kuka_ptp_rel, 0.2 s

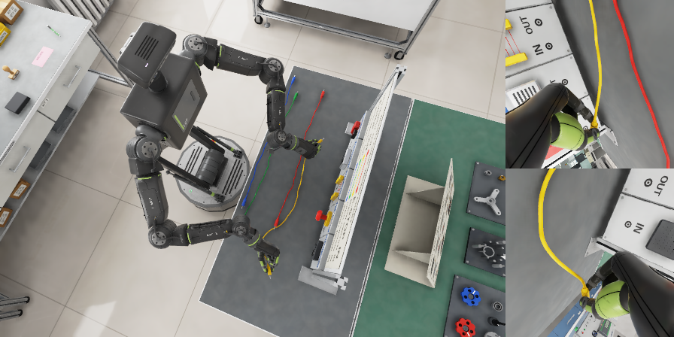R joints 40 53 -45 95 11 -63 -17, 591 -442 77, 32 -82 -47, 85 47 -25, 1, tips 14 35 125, 16 58 126, 6 45 63, -10 42 57, -22 41 52. L joints 69 18 -87 87 13 -87 11, 606 119 76, 38 77 -50, -80 55 23, 1, tips 13 -36 125, 16 -58 127, 6 -45 64, -10 -42 57, -22 -41 52. Torso joints 440. Base. Camera 605 -412 1290, -17 26 -95, 93 36 -7

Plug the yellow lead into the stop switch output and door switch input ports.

R: PTP_REL {A1 3.95, A2 -1.69, A3 -3.99, A4 2.61, A5 4.84, A6 -1.91, A7 -11.47}
R: GRIP(0.0)
R: SET_thumb({thumb_x -0.5, thumb_y 1.8, thumb_z -0.9})
R: SET_index({index_x 0.7, index_y -2.8, index_z -1.1})
R: SET_middle({middle_x 0.0, middle_y -0.1, middle_z 1.0})
L: PTP_REL {A1 2.16, A2 5.68, A3 -0.59, A4 4.71, A5 5.86, A6 5.63, A7 -11.13}
L: GRIP(0.0)
L: SET_thumb({thumb_x 0.1, thumb_y -0.3, thumb_z -0.1})
L: SET_index({index_x -0.2, index_y -0.1, index_z 0.0})
